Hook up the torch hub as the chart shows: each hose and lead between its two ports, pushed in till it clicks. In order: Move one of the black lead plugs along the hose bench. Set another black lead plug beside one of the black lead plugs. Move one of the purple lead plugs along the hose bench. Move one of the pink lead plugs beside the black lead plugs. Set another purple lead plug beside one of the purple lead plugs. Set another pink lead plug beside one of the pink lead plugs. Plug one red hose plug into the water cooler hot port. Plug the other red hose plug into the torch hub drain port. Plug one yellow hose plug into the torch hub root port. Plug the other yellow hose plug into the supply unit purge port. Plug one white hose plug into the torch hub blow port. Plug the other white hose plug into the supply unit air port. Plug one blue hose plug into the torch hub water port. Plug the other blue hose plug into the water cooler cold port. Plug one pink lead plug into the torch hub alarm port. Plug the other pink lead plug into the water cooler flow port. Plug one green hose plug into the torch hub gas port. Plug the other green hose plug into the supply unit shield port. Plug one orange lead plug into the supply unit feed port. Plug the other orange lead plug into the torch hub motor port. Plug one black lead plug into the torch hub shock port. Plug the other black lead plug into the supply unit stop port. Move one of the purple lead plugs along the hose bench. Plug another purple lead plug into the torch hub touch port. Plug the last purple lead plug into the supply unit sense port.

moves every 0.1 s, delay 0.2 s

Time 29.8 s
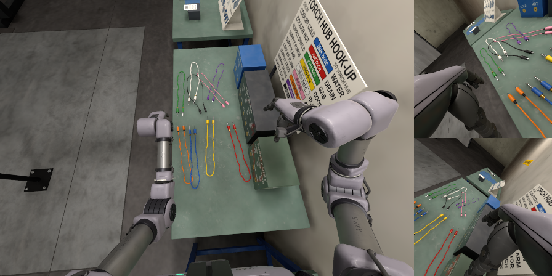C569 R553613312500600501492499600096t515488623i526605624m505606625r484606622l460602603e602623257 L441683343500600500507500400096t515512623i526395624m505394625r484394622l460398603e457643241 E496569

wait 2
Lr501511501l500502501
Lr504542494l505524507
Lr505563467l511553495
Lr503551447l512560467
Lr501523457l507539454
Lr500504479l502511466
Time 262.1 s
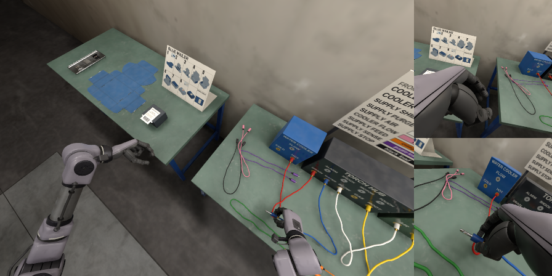C564 R578692253487599507551500586008t515535624i522560626m505557626r488542556l472539551e565628149 L437647303564572472473486405023t515472624i522434625m505434625r489460566l473462560e384630215 E500564

R502494543495520504500t502516495
R503497540495521504500
R502499538495522504500
R502500535495522505500m500492496
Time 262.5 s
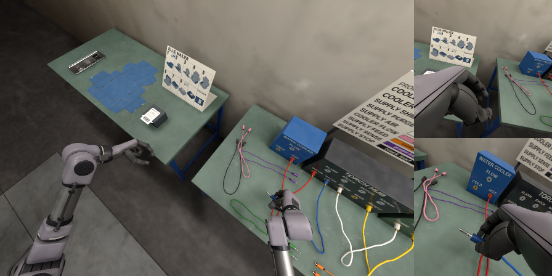C564 R578688273483598504575510565009t515534624i522560625m505557626r488543555l472540551e557644171 L437647303564572472473486405023t515472624i522434625m505434625r489460566l473462560e384630215 E500564

R503501532496523505500
R505502530496524506500
R504503528497523506500
R504504527498523506500
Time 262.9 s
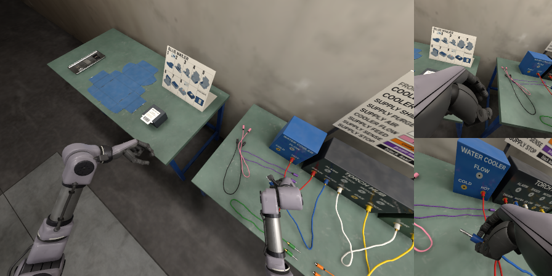C564 R579689286475597506591521536009t515535624i522560625m505557626r488543555l472540551e554651192 L437647303564572472473486405023t515472624i522434625m505434625r489460566l473462560e384630215 E500564

R504505525498524507500
R505507524498524507500
R505507523499523507500
R505509522500523507500
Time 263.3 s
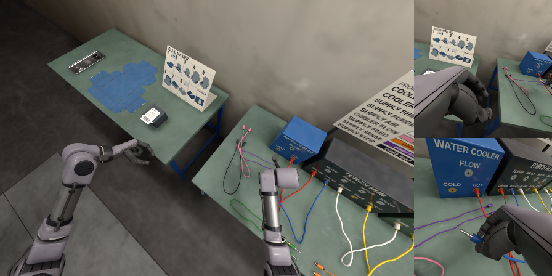C564 R581691296470594512595530506009t515535624i522560625m505557626r488543555l472540551e557652209 L437647303564572472473486405023t515472624i522434625m505434625r489460566l473462560e384630215 E500564

R506510522501524507500
R507511521502524507500
R508513521502523506500
R510514520503523506500
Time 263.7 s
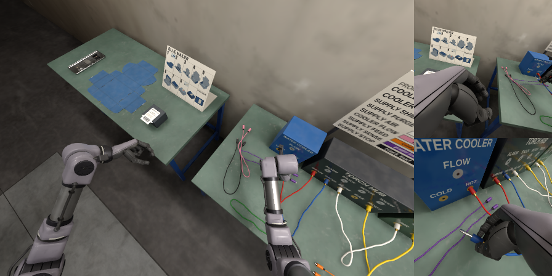C564 R583696307466590526586541471009t515535624i522560625m505557626r488543555l472540551e560651220 L437647303564572472473486405023t515472624i522434625m505434625r489460566l473462560e384630215 E500564

R511514520503521506500
R511513517503517504500
R509510513502512503500
R506507509501508502500
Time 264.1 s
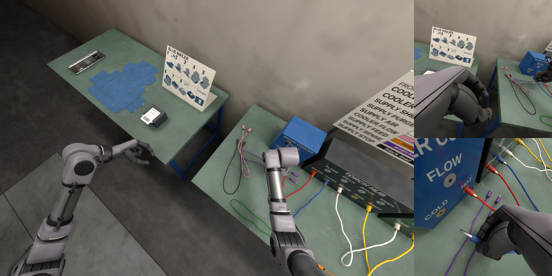C564 R588702316469586539572549450009t515535624i522560625m505557626r488543555l472540551e565649229 L437647303564572472473486405023t515472624i522434625m505434625r489460566l473462560e384630215 E500564

R504504505
hold
hold
hold
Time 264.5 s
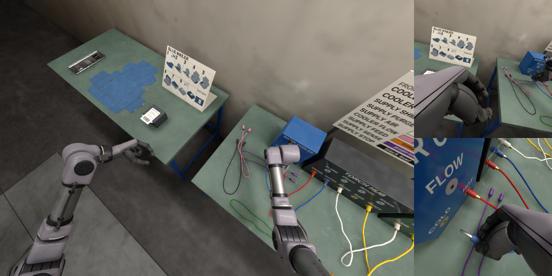C564 R589703317469586541568550447009t515535624i522560625m505557626r488543555l472540551e566648231 L437647303564572472473486405023t515472624i522434625m505434625r489460566l473462560e384630215 E500564

R503499504
R507498509
R510498514
R511498515
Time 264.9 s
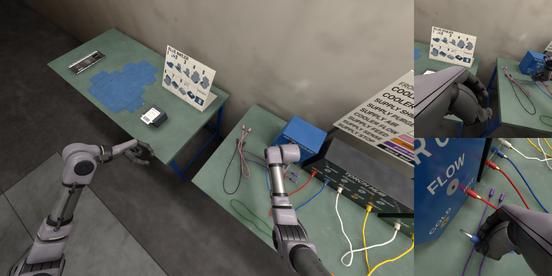C564 R591703319469586541568550447009t515535624i522560625m505557626r488543555l472540551e567647233 L437647303564572472473486405023t515472624i522434625m505434625r489460566l473462560e384630215 E500564

R509499512
R507500508
R505500506
R504500506
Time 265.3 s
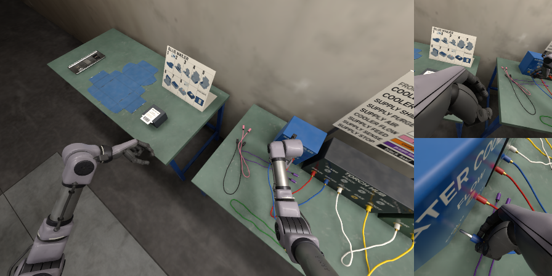C564 R595702324469586541568550447009t515535624i522560625m505557626r488543555l472540551e569645239 L437647303564572472473486405023t515472624i522434625m505434625r489460566l473462560e384630215 E500564

R504500505
R503500504
hold
hold
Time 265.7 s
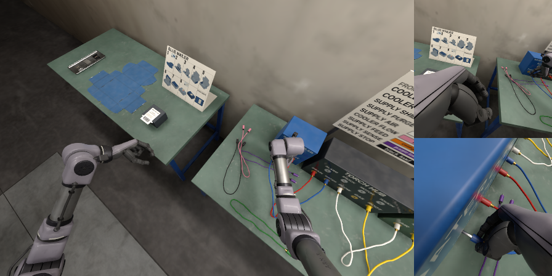C564 R596702326469586541568550447009t515534624i522560625m505557626r488543555l472540551e570644241 L437647303564572472473486405023t515472624i522434625m505434625r489460566l473462560e384630215 E500564

R500500500
hold
R501499501t502519493i499490497m500490496r500499501
R503498503501500500500t504530486i499485494m500485492l500500501
R505496506502500499500t505537481i498481492m500482490
R506496508t505537481m500481489
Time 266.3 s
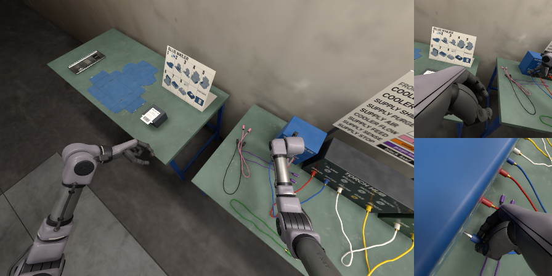C564 R597702327469586541568550447008t515535624i522560626m505556626r488543556l472540551e570644242 L437647303564572472473486405023t515472624i522434625m505434625r489460566l473462560e384630215 E500564

R508496511501501499500
R509496512i498480491l500500499
R509495512502500499500
R510495513
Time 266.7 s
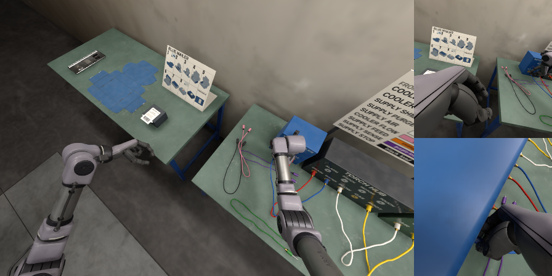C564 R598702329470586542568550447007t514536624i522559625m505557626r488543556l472540551e571642245 L437647303564572472473486405023t515472624i522434625m505434625r489460566l473462560e384630215 E500564

R510495513
R508495511t506535482i498481492m500481490r500501499
Rt505531486i499484494m500484492
Rt504526489i499487495m500486493r500500501l500500501
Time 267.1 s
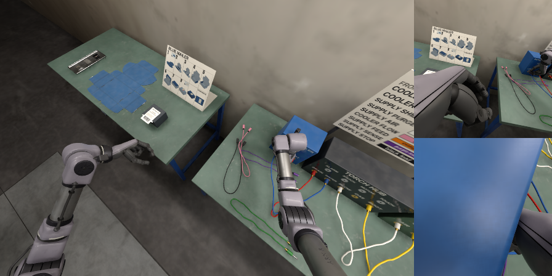C564 R600702331470586542568550447007t513536624i521559625m505556626r488543556l472540551e571641247 L437647303564572472473486405023t515472624i522434625m505434625r489460566l473462560e384630215 E500564

Rt504521493i499489497m500489495r500499502l500499502
R505496508t503518494i499491497m500490496
R503498505500500500500t503512496i500494498m500495497r500499503l500499503 L499502501498498500500
R500500501499500501500t502502499i500501499m500503499r500498506l500499504 L496505499496496501500
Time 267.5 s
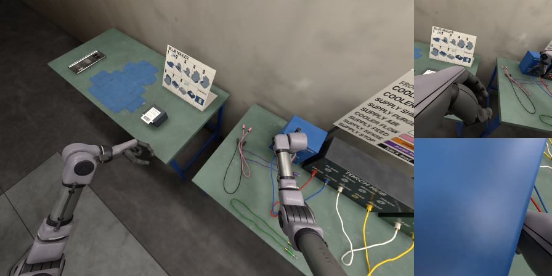C564 R600702331470586542568550447008t513535625i521559626m505556626r488542557l472539552e571641247 L437647303564572472473486405023t515472624i522434625m505434625r489460566l473462560e384630215 E500564

R500501501t502494500i501506500m500508500r500498507l501498506 L492509497492494502500
Rt501493500i501506500m500509500r500499506l500499505 L488512493489491502500
R501499499t501493500i501505500m500508500 L485514491488489503500
R499496496500499500500t500497500i500502500m500503500 L482515490487489504500
